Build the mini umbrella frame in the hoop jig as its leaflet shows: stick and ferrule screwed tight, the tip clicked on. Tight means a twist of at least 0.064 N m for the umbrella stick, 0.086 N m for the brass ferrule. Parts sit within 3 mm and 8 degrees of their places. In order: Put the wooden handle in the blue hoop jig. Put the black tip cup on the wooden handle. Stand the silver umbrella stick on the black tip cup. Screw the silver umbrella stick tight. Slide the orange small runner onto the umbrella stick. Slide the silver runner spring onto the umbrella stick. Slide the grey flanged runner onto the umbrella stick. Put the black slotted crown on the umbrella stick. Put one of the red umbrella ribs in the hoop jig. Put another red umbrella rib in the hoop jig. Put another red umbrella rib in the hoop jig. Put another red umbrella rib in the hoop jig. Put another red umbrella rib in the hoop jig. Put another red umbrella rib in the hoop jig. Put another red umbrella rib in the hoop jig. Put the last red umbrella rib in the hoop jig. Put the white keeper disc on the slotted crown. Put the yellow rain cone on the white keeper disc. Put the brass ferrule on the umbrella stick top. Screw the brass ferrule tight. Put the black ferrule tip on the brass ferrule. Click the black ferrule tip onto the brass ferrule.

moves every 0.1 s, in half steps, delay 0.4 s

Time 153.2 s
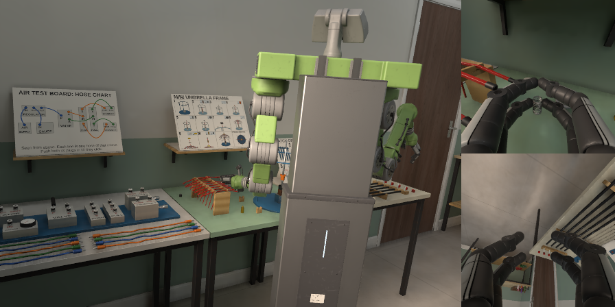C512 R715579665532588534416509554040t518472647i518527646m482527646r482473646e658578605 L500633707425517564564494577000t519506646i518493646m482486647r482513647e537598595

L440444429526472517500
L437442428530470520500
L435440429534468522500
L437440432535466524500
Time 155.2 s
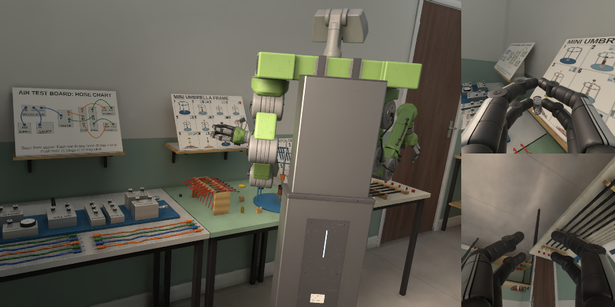C512 R715579665532588534416509554040t518472647i518527646m482527646r482473646e658578605 L488563676402489516518486597000t519506646i518493646m482486647r482513647e537592593

L608492513490518492500
L609492512490520492500
L609492512490520492500
L608492513490518492500
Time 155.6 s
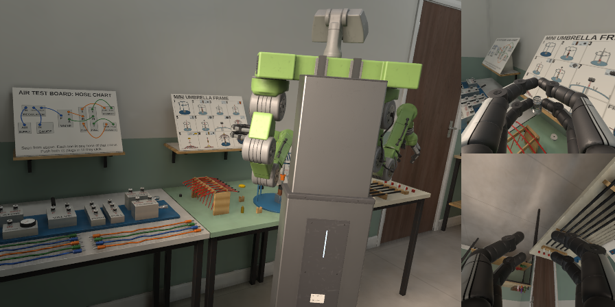C512 R715579665532588534416509554040t518472647i518527646m482527646r482473646e658578605 L512562679405496530531491595000t519506646i518493646m482486647r482513647e541590594

L608490513491518493500
L609490515493518492500
L608490513492518491500
L605492513490518492500
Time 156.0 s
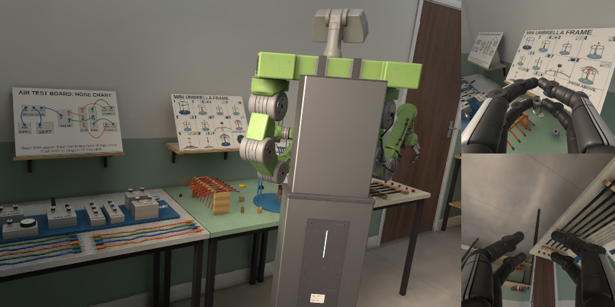C512 R715579665532588534416509554040t518472647i518527646m482527646r482473646e658578605 L535560683410504543543496590000t519506646i518493646m482486647r482513647e548588598

L599492511491518493500
L578494510494514494500
L551496507497510495500
L523498503498506497500
